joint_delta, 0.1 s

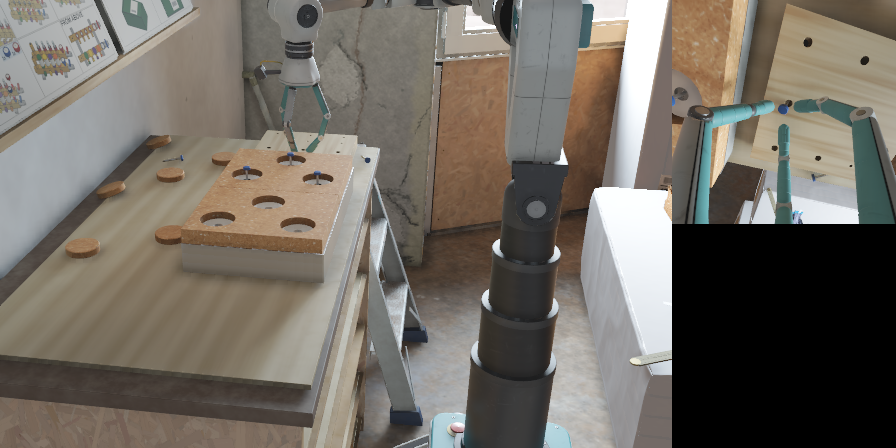R joints 82 66 -86 104 -95 86 -37, 474 -297 71, 0 1 -100, -25 -97 -1, 28, tips 0 -20 199, 17 10 199, -18 10 199. Torso joints 383. Base. Camera 169 1370 690, 12 -90 -43, -99 -14 1

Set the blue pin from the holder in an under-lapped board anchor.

R491498497496495490508501t500500500i499500500m500500500 B500500500
